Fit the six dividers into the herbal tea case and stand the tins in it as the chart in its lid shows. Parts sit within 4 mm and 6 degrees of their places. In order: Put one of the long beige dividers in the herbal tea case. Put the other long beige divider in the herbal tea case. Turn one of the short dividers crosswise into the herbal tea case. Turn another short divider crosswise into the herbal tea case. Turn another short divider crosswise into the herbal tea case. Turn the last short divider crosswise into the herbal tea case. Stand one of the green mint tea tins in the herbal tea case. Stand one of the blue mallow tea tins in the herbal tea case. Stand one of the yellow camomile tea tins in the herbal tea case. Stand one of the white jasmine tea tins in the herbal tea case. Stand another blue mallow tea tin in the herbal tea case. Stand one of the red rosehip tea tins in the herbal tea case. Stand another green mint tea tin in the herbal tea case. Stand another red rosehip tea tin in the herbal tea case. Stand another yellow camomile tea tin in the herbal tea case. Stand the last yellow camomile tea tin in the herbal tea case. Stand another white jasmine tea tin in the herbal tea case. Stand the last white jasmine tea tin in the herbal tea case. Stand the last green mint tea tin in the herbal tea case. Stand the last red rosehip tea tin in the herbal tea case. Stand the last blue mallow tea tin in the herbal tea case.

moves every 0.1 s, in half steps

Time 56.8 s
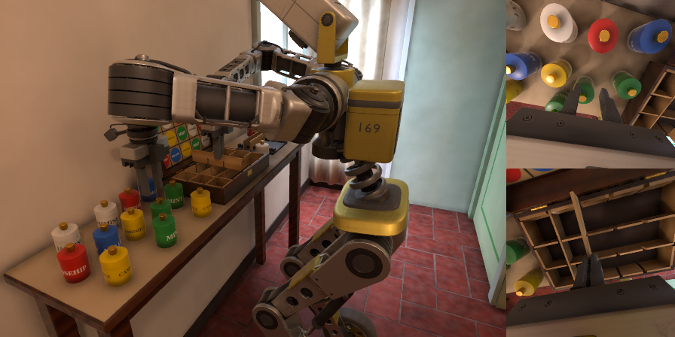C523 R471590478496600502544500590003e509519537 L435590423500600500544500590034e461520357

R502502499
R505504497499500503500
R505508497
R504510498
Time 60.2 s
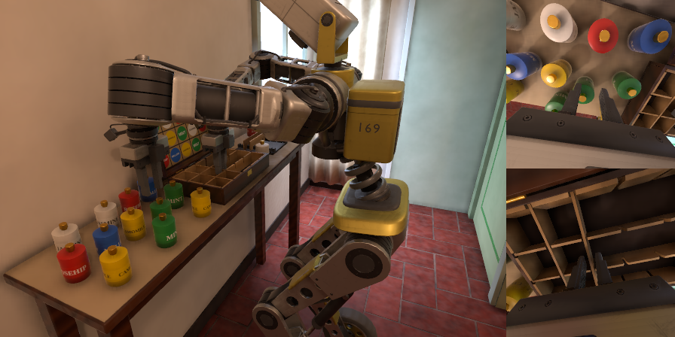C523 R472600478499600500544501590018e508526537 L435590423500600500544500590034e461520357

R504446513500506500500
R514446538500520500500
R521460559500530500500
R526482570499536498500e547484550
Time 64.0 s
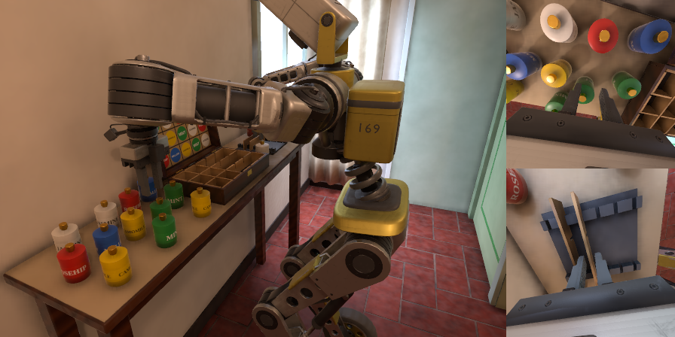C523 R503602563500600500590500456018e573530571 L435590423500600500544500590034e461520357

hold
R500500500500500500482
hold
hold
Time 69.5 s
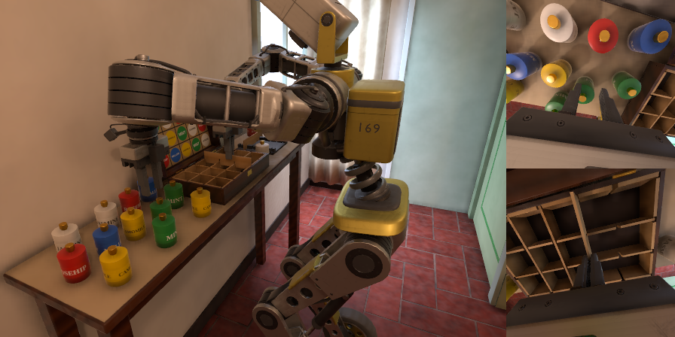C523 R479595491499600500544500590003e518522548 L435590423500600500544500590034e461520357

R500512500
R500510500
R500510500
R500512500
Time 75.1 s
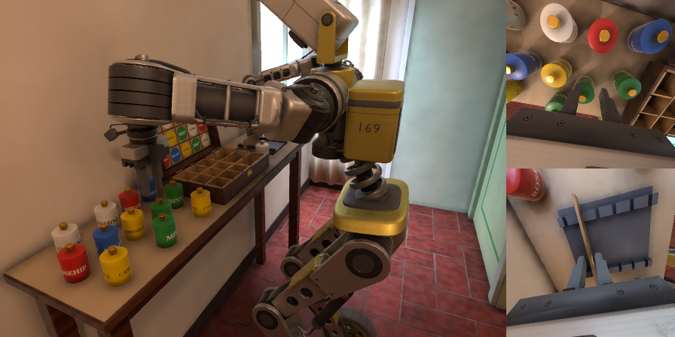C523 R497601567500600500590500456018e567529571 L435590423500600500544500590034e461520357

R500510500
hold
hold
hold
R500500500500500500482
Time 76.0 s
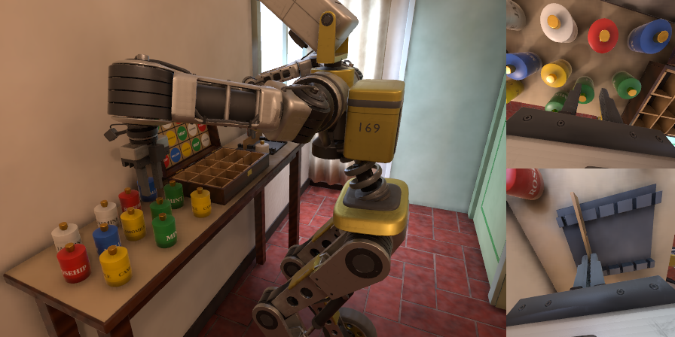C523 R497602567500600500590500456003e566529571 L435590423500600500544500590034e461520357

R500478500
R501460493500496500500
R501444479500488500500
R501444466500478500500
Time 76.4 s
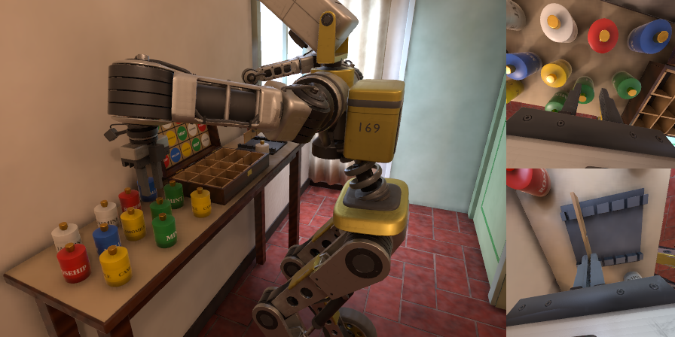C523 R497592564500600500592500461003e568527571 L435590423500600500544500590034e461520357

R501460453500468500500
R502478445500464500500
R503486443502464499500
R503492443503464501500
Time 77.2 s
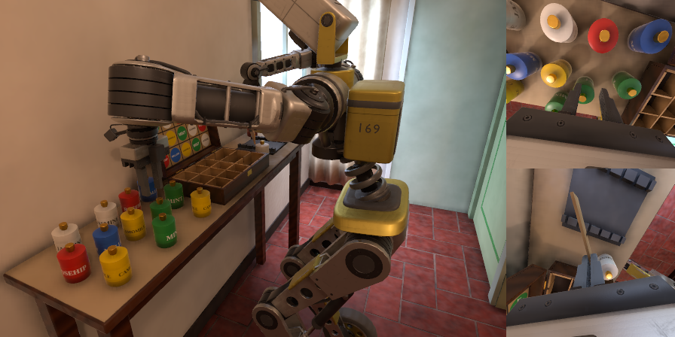C523 R497587541499600502599501511003e563523570 L435590423500600500544500590034e461520357

R494498447500464500500
R492498448500464500500
R490496449500464500500
R488496450500464500500
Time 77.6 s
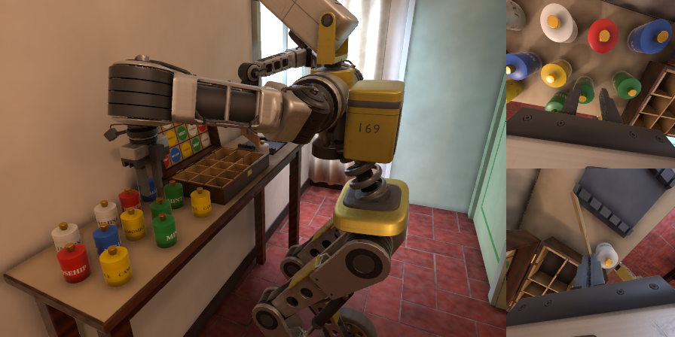C523 R495586529498600502591501541003e556521568 L435590423500600500544500590034e461520357

R485496452500464500500
R483496453500464500500e456484484
R481496453501464502500
R478496455501464502500
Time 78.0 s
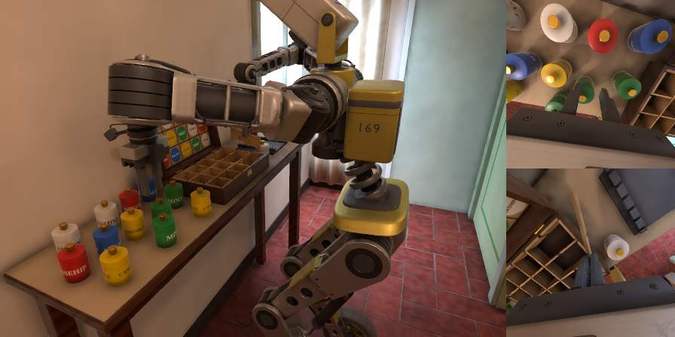C523 R492585519497600502577501564003e547518565 L435590423500600500544500590034e461520357

R478498455500464500500
R476498456500464500500
R475498454501464502500
R478500455501464502500
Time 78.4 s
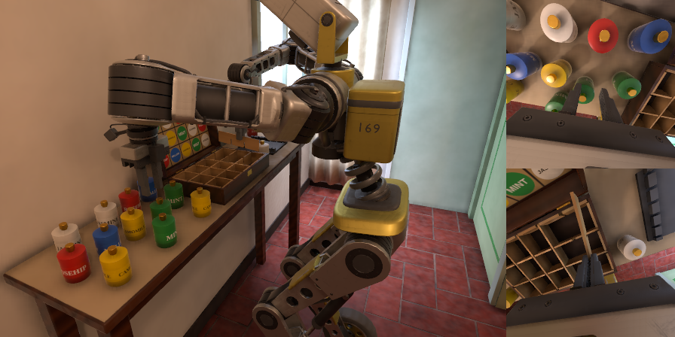C523 R486585509496600502557500582003e537517561 L435590423500600500544500590034e461520357

R480504461500468500500
R484510472500476500500
R493522486
R498524496
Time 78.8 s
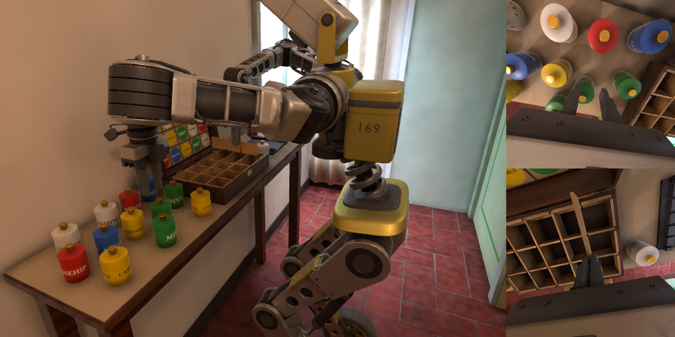C523 R484588504496600502545500590003e531518558 L435590423500600500544500590034e461520357

R500516500e496500497
hold
hold
R501500502
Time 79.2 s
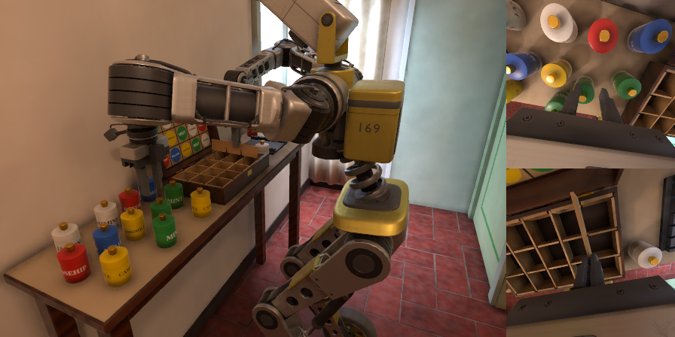C523 R484589504496600502545500589003e530518557 L435590423500600500544500590034e461520357

hold
hold
L502500499
R502502499 L504500496
R504504498 L507500492
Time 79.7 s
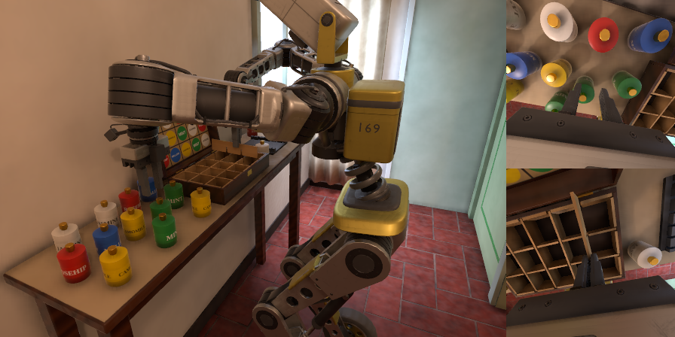C523 R484590504496600502545500589003e530518558 L435590423500600500544500590034e461520357

R504504498501498502500 L509500491
R503502501 L507500492
R503502501 L507500492
R502504499 L507502492
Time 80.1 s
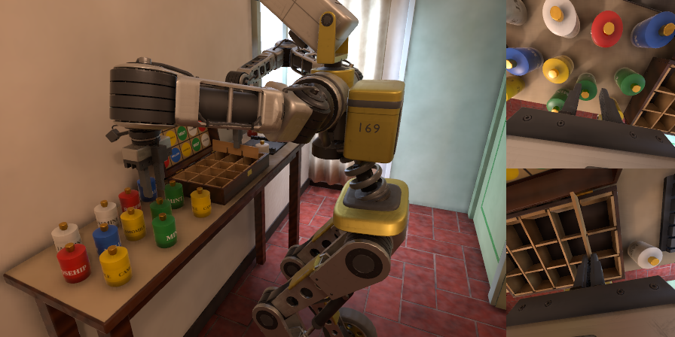C523 R485590504495600502544500590003e531518558 L437590421500600500544500590034e462521355

R502504499 L507504492
L507506492
R500502500 L507506492
R500504500 L508506494e503512492
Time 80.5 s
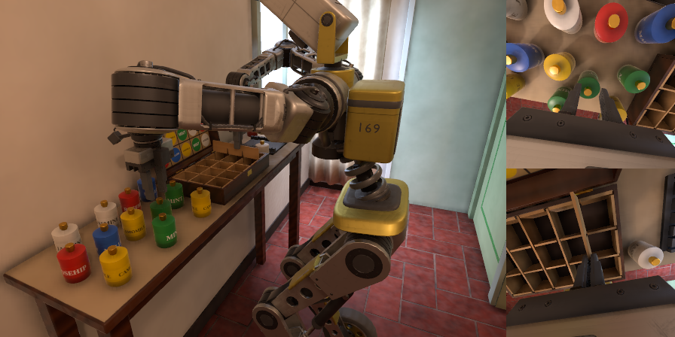C523 R485591504495600502544500590003e531519558 L439591420500600500544500590034e463522353

R500504500 L508506494e503514492
R500504500 L505506493e504510491
L504508496e504506494
R502502499 L501510497e501504497
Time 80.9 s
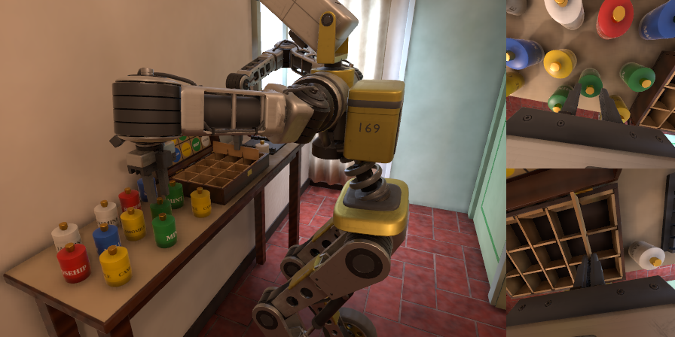C523 R485592504495600502544500590003e530519558 L440592418500600500544500590034e464524351

L500512500e498504501
R502502499 L500512500e498504501
R502502499501500497500 L500510500
R502504499498500496500
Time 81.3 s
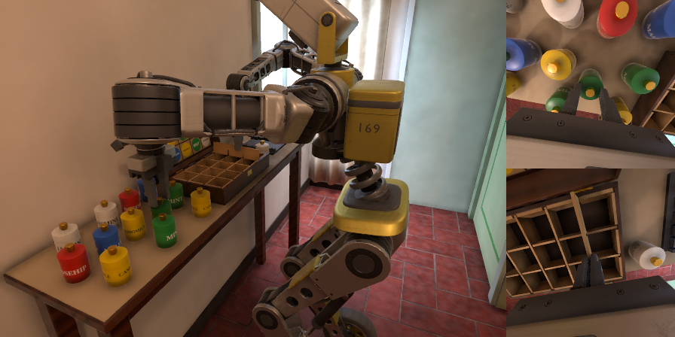C523 R485592503496600502544500590003e530519558 L440595418500600500544500590034e464525351

R500506500498500496500
R498508501498500496500
R498510501498500496500
R498510501
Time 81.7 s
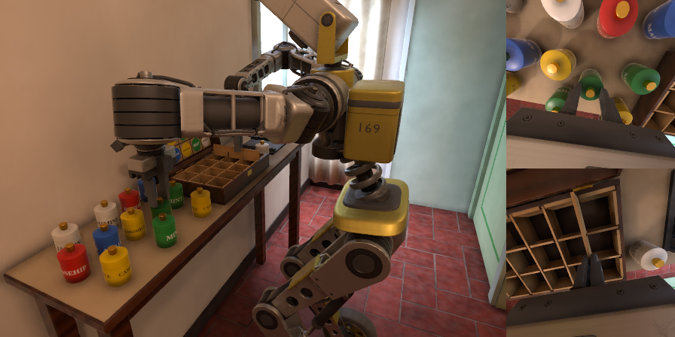C523 R485594504499600501544500590003e529521558 L440595418500600500544500590034e464525351

R498510501499500498500
R500512500
R500512500
R500512500
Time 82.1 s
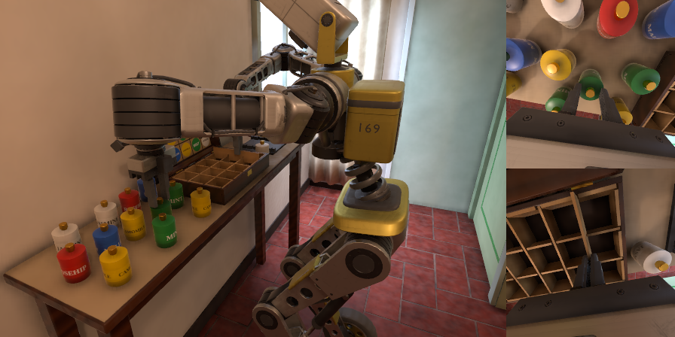C523 R485596504500600500544500590003e529522558 L440595418500600500544500590034e464525351

R500510500
R500510500
R500510500
R500512500
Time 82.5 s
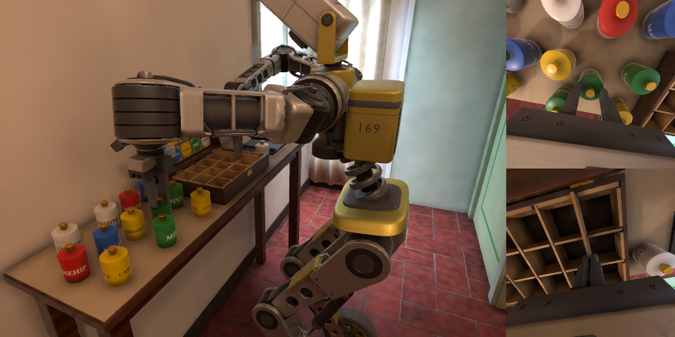C523 R485598504499600500544500590003e528523558 L440595418500600500544500590034e464525351

R500512500
R500512500
R500510500
R500510500
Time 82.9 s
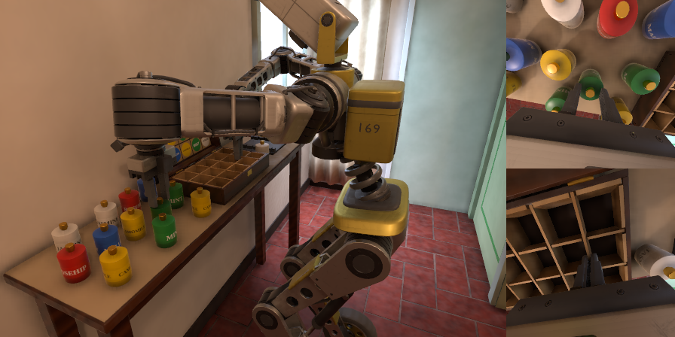C523 R485601504500600500544500590003e528525558 L440595418500600500544500590034e464525351

R500510500
hold
hold
R500502500500500500531 L500500500500500500466
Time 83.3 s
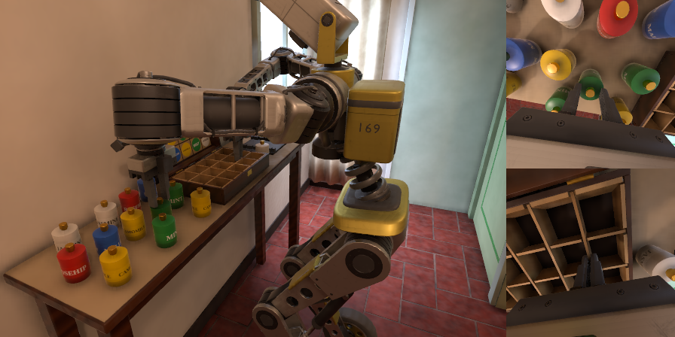C523 R485602504500600500544500590003e528525558 L440595418500600500544500590034e464525351

hold
hold
L500500500
R501492502 L500492500
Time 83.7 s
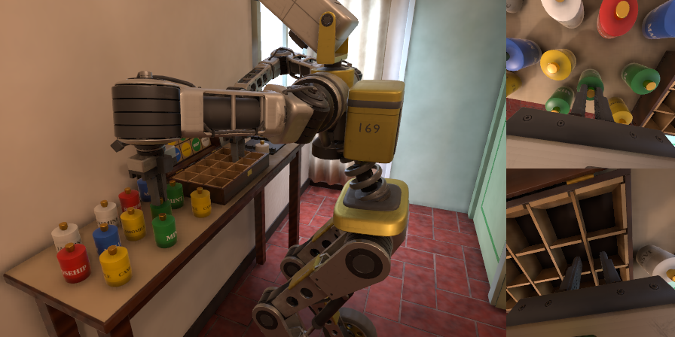C523 R485602504500600500544500590034e528525558 L440595418500600500544500590015e464525351

R502470504 L501474502
R510452515500502500500 L506452508
R526448543500506500500 L514432520
R543458568500508500500e582480539 L525424537
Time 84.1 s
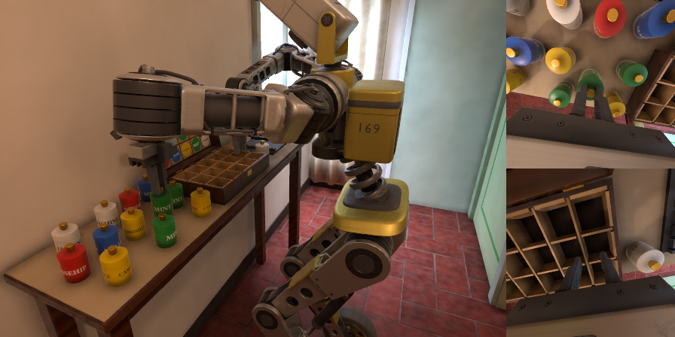C523 R487594508499600500546500589034e534522561 L441586420500600500544500590015e464522352

R551470584500510500500 L539434556
R555482589499510498500 L549454572
R557492592499510498500 L556474581e474458569
R555494593502510499500 L558486585e475458580
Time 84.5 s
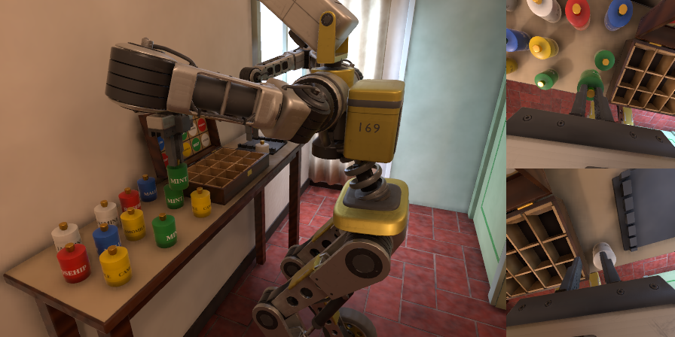C523 R497589524500600500552501586034e557523569 L450575432500600500544500590015e460513363

R555494591502512499500 L560494584e477464583
R556494590500512500500 L560500584e479472589
R556496590500510500500 L560504584e484476593
R556496590502510499500 L558502585e490478597
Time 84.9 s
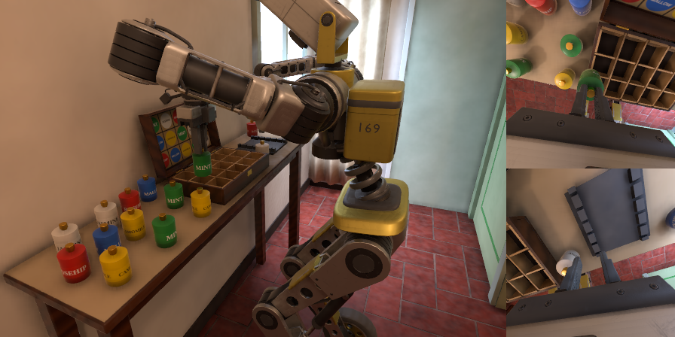C523 R511588546499600500559501581034e579529571 L464575452500600500544500590015e455506382

R555496591501510497500 L558502585e496480600
R555496591501512497500 L558502585e504484601
R555496591502512499500 L558502585e510488600
R556496590500510500500 L560502584e516492599
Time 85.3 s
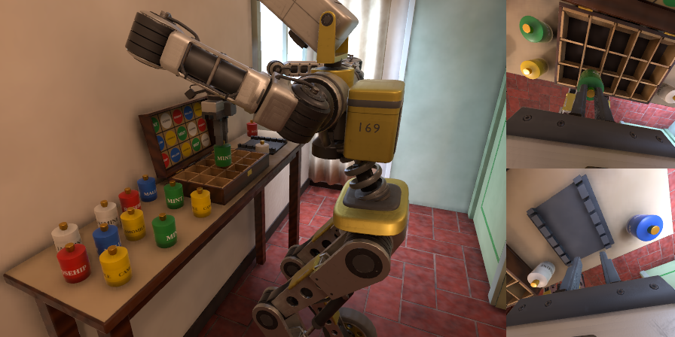C523 R523587566500600500566500576034e595536567 L477575471500600500544500590015e456503404

R555496591500510500500 L560502584e522496598
R554498589502510499500 L556506581e529500593
R550500582502510499500 L551508575
R539506565502508499500 L540512558
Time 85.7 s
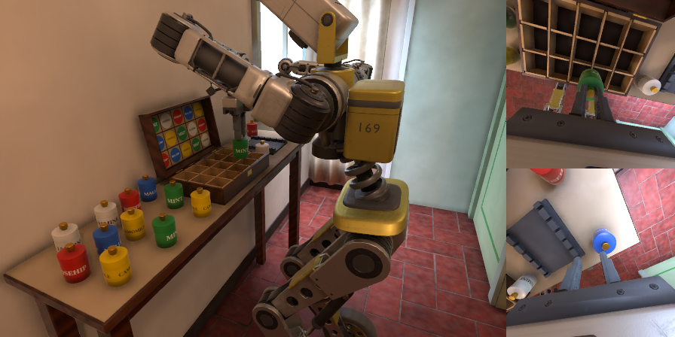C523 R535587585500600500571500571034e603541564 L489576488500600500544500590015e461503424

R523516538 L522520531
R509520513 L504524509
R501512502500502500500 L497518499
R500504500 L499508498
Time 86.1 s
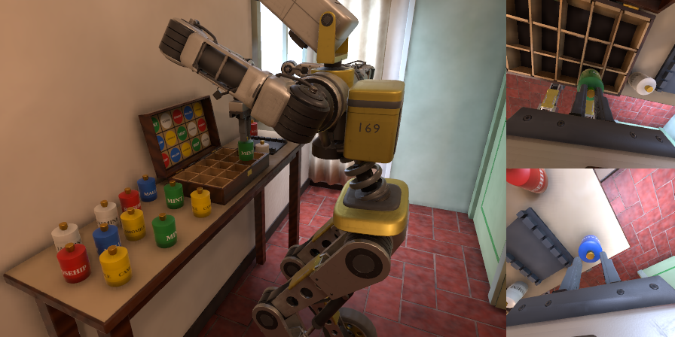C523 R538590590500600500572500569034e604542563 L492580492500600500544500590015e463505429

R500500500500500500500
L500500500
hold
hold
R500510500 L500504500
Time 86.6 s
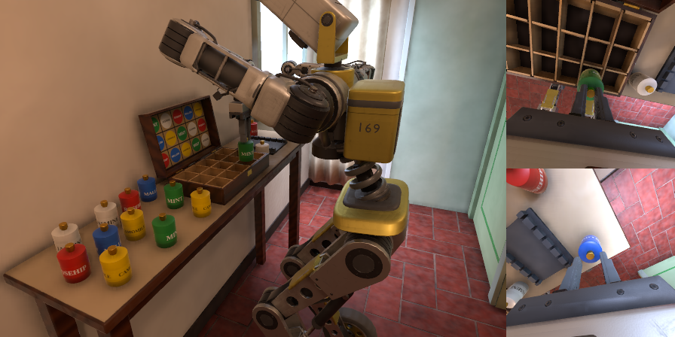C523 R538590590500600500572500569034e604542563 L492581492500600500544500590015e463505429

R498520501 L502508499
R498524501 L502514499
R498520501 L500520500
R500514500 L500522500
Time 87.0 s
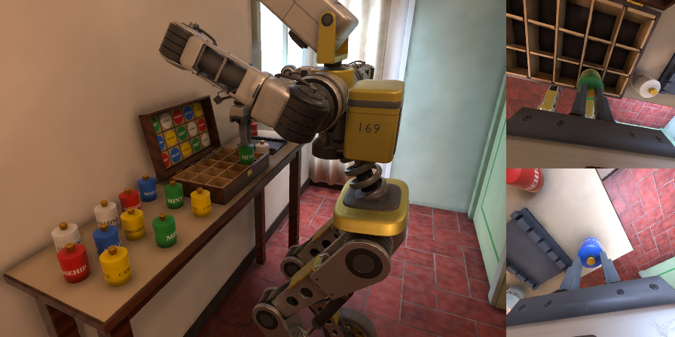C523 R537595590500600500572500569034e604541563 L492584492500600500544500590015e462506430

L500522500
L500522500
L500520500
L500520500
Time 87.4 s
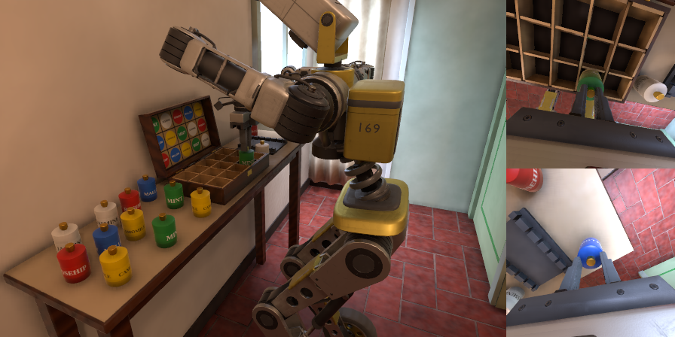C523 R537595590500600500572500569034e604541563 L492589492500600500544500590015e462509431

L500520500
L500520500
L500516500
L500510500
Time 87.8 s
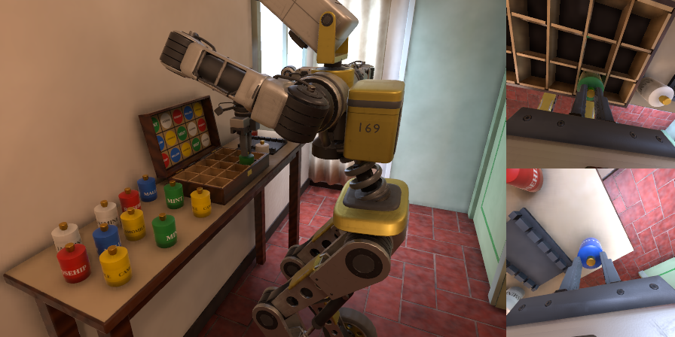C523 R537595590500600500572500569034e604541563 L492593492500600500544500590015e461511432

hold
hold
R500500500500500500466 L500502500500500500519
hold
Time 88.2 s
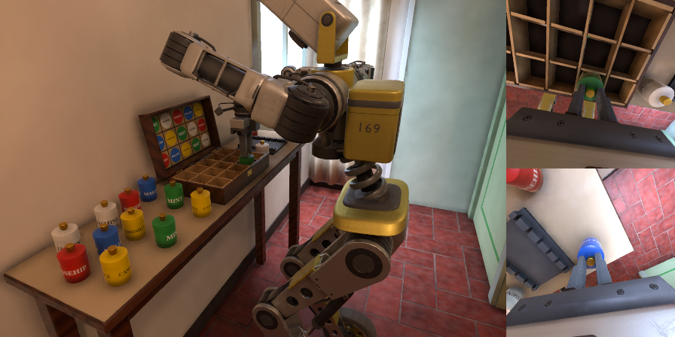C523 R537595590500600500572500569015e604541563 L492593492500600500544500590033e461511432

hold
hold
R500488500 L500486500
R496468497 L499460498e505474488
R481456480 L491442482
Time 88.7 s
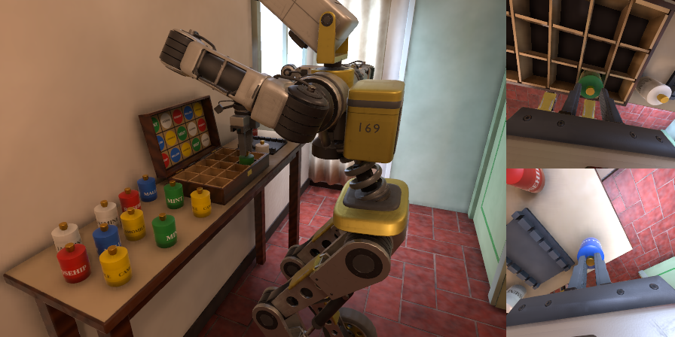C523 R537592590500600500572500569015e604541563 L492589492500600500544500590034e462509431

R462458454 L479436454
R445468434500498500500 L465452426
R436478425500496500500 L456480408
R433486419 L453504401e475496396
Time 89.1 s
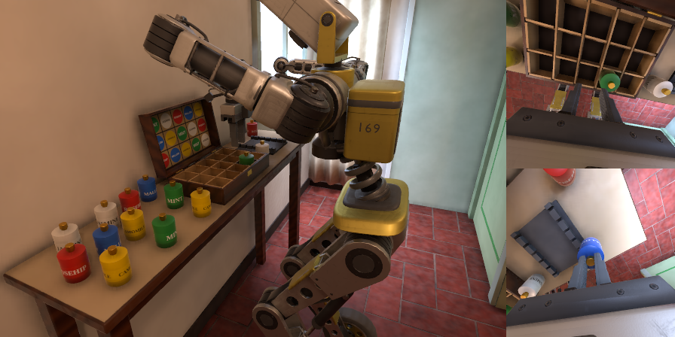C523 R527585577500600500571500570015e597537566 L485580478500600501544499590034e457504415

R432490418 L452512399e480502394
R432490418500498500500 L454512398e487510388
R432490418500496500500e427458514 L454514398e494518385
R432488418e421456508 L452514399e503524385
